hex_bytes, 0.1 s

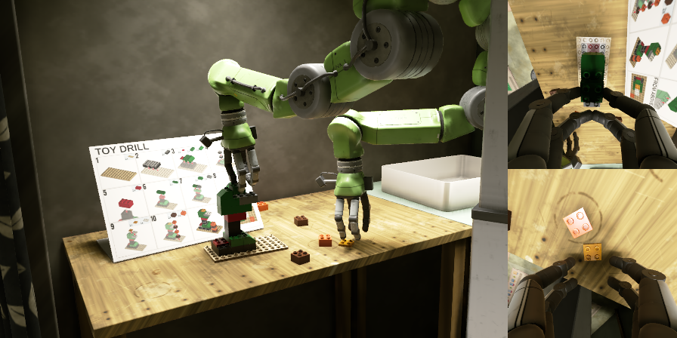R 234 385 1090, 6 100 -3, 49 0 87, 48, tips 18 -32 147, 18 32 146, -18 31 146, -18 -32 146. L -33 258 1095, 11 99 4, -37 1 93, 25, tips 18 19 146, 18 -22 146, -18 -5 141, -18 5 141. Base. Camera 427, -1 20 98, 100 4 0

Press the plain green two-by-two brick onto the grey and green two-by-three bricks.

8008008008008008009E5800800800800800800800800800800800800800800800800800800EB0800800800800800800800800800800800800800800800
